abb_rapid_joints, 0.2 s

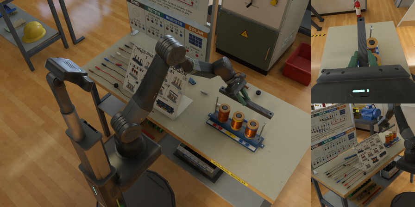R joints 17 44 84 -59 53 -69, 580 -350 216, 1 -72 -69, -100 -1 0, 28. Torso joints 528. Base. Camera -432 -712 1437, 45 45 -77, 66 -75 -5
MoveAbsJ [16.6,44.0,84.5,-59.2,53.2,-68.7], vmax, fine, tool0;
g_MoveTo 27.9;
Set_torso [528.0];
Set_base [0.0,0.0,0.0];

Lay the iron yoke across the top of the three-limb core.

MoveAbsJ [17.2,41.7,88.9,-61.2,52.2,-66.2], vmax, fine, tool0;
g_MoveTo 17.8;
Set_base [-0.1,0.2,0.0];
